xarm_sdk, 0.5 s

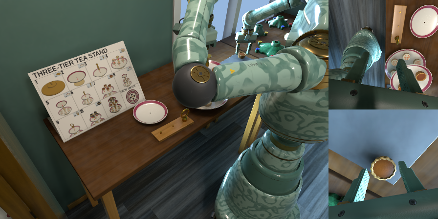R 359 -526 41, -1 0 -100, 87 49 -1, 56. L 361 225 359, 0 0 -100, 84 -55 -1, 52. Base. Camera 119 848 752, 37 -64 -67, -87 -50 0
right.set_servo_cartesian([358.6, -526.3, 41.5, -179.6, 0.1, 119.4])
right.set_gripper_position(434)
left.set_servo_cartesian([360.5, 225.4, 358.9, -179.7, -0.1, 57.0])
left.set_gripper_position(400)
base.move(0.0, 0.0, 0.0)

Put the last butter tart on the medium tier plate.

right.set_servo_cartesian([358.1, -526.0, 27.6, -179.7, 0.1, 119.4])
right.set_gripper_position(399)
left.set_servo_cartesian([360.4, 225.4, 358.9, -179.7, -0.1, 57.0])
base.move(-0.1, 0.1, 0.0)
